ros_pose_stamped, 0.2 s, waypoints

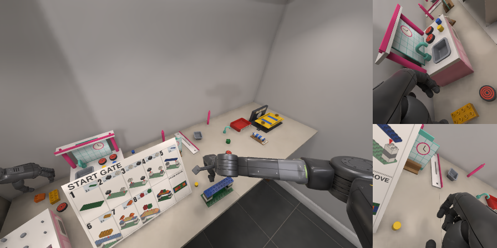R 456 -85 910, 0 0 -100, 97 22 0, 26, tips 17 18 107, 16 75 108, 6 43 74, -10 40 66, -21 39 59. L 363 647 925, 9 10 -99, -76 65 0, 48, tips 15 -15 124, 24 -78 125, 6 -78 125, -10 -41 66, -21 -39 59. Base. Camera 79 6 1484, 80 3 -60, 3 -100 0
right_pose: {position: {x: 0.4557, y: -0.0850, z: 0.9099}, orientation: {x: -0.623, y: -0.782, z: 0.001, w: 0.000}}
right_gripper: {position: 0.0263}
right_thumb: {thumb_x: 0.0166, thumb_y: 0.0179, thumb_z: 0.1068}
right_index: {index_x: 0.0162, index_y: 0.0753, index_z: 0.1080}
right_middle: {middle_x: 0.0057, middle_y: 0.0432, middle_z: 0.0738}
right_ring: {ring_x: -0.0096, ring_y: 0.0399, ring_z: 0.0663}
right_little: {little_x: -0.0215, little_y: 0.0394, little_z: 0.0593}
left_pose: {position: {x: 0.3633, y: 0.6467, z: 0.9247}, orientation: {x: -0.418, y: 0.906, z: 0.028, w: 0.064}}
left_gripper: {position: 0.0483}
left_thumb: {thumb_x: 0.0151, thumb_y: -0.0147, thumb_z: 0.1242}
left_index: {index_x: 0.0240, index_y: -0.0781, index_z: 0.1254}
left_middle: {middle_x: 0.0064, middle_y: -0.0780, middle_z: 0.1249}
left_ring: {ring_x: -0.0096, ring_y: -0.0408, ring_z: 0.0656}
left_little: {little_x: -0.0214, little_y: -0.0392, little_z: 0.0590}
base: {forward: 0.0000, left: 0.0000, turn_left: 0.000}

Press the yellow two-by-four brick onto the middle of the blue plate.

right_pose: {position: {x: 0.4559, y: -0.0851, z: 0.9097}, orientation: {x: -0.623, y: -0.782, z: 0.001, w: 0.001}}
right_gripper: {position: 0.0267}
right_thumb: {thumb_x: 0.0165, thumb_y: 0.0178, thumb_z: 0.1067}
right_index: {index_x: 0.0159, index_y: 0.0754, index_z: 0.1080}
right_middle: {middle_x: 0.0057, middle_y: 0.0432, middle_z: 0.0740}
right_ring: {ring_x: -0.0096, ring_y: 0.0407, ring_z: 0.0656}
right_little: {little_x: -0.0213, little_y: 0.0393, little_z: 0.0587}
left_pose: {position: {x: 0.3622, y: 0.6521, z: 0.8822}, orientation: {x: -0.398, y: 0.914, z: 0.035, w: 0.077}}
left_gripper: {position: 0.0480}
left_thumb: {thumb_x: 0.0153, thumb_y: -0.0147, thumb_z: 0.1242}
left_index: {index_x: 0.0240, index_y: -0.0776, index_z: 0.1254}
left_middle: {middle_x: 0.0063, middle_y: -0.0776, middle_z: 0.1249}
left_ring: {ring_x: -0.0096, ring_y: -0.0407, ring_z: 0.0652}
left_little: {little_x: -0.0212, little_y: -0.0392, little_z: 0.0591}
base: {forward: 0.0001, left: -0.0002, turn_left: 0.000}
